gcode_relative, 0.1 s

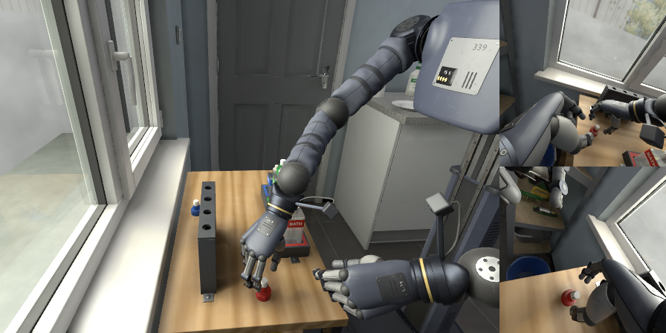R 609 113 67, 0 0 -100, 82 57 0, 52, tips 15 13 124, 24 80 125, 6 80 126, -10 40 66, -21 39 60. L 532 223 178, 16 -80 -57, -98 -19 0, 16, tips 15 -25 124, 15 -69 125, 6 -43 74, -10 -40 66, -22 -39 60. Camera 776 546 556, -25 -86 -44, -97 26 3

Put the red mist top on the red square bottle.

T1 G91 G1 X-0.3 Y-0.4 Z-12.3 A0.0 B0.0 C0.0 S44.2
T1 M100 (thumb) 0.0 1.1 0.0
T1 M100 (index) 0.0 -2.5 0.0
T1 M100 (middle) 0.0 -2.4 -0.5
T2 G91 G1 X0.0 Y0.0 Z0.0 A0.0 B0.0 C0.0 S15.2
